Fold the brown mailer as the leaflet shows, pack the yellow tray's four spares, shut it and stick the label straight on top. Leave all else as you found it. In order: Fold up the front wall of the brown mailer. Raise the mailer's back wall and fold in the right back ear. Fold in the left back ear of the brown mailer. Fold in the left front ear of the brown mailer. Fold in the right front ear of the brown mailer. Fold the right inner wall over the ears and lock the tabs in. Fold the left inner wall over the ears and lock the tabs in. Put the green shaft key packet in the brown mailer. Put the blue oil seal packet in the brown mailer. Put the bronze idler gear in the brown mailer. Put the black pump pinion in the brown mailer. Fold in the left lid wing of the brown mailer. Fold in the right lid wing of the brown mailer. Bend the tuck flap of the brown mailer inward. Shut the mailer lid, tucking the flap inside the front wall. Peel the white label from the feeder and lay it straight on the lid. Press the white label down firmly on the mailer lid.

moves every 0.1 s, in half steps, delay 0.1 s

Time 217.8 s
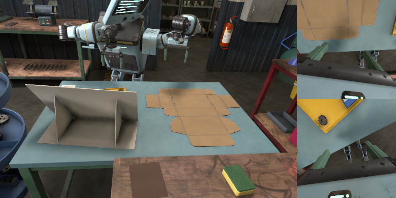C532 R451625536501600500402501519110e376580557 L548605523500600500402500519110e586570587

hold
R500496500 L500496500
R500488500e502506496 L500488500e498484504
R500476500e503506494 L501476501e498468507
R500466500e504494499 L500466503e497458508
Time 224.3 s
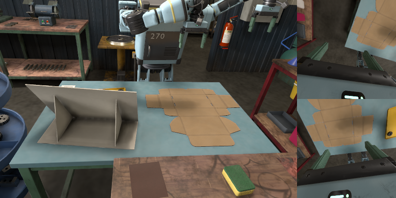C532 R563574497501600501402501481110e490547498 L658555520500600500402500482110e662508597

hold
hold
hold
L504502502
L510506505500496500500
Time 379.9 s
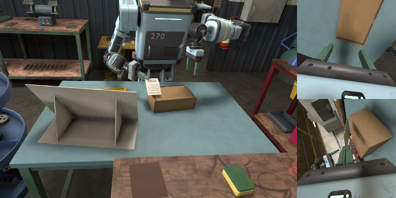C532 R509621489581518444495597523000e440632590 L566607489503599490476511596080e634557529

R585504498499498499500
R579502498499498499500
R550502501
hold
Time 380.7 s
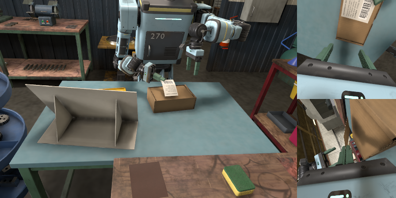C532 R532622490582516446495598521000e456636587 L566607489503599490476511596080e635557529

R501510504510500502500 L465522483504500502460
R500522508521500505500 L432542467507500502460
R497530508527500505500 L415552461510500502460e411522465
R497530508527500505500 L417550460508500503460
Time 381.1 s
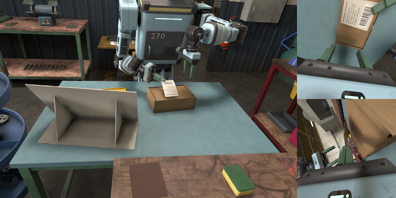C532 R533624491582522447493596528000e457637587 L560611486502600493476508597061e627559526

R500530511528500507500 L422554463507500502468
R500528511525500507500 L429562467507500502500
R497516506515500502500 L447576475504500502500
L470588484
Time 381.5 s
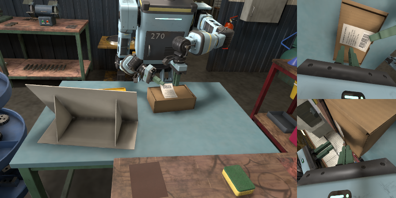C532 R532630493581534452488589544000e459637586 L545621478501600498475502597014e607565520

L488574492
L497548497
L500524500500500500500
hold
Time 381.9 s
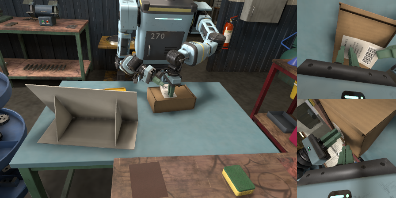C532 R532631493581537454488587548000e459637586 L539637475500600500475500597014e601573521

hold
hold
R500498500501500501514
R500494503
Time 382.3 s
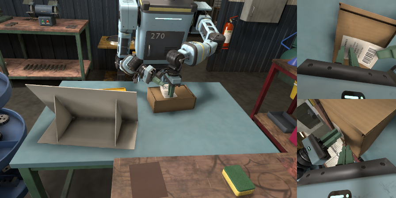C532 R532631493581537454488587548000e459637586 L539637475500600499476501597014e601573521

R498496518
R493500534 L499512501
R488502541 L498498504e504492499
R484498536 L497484511
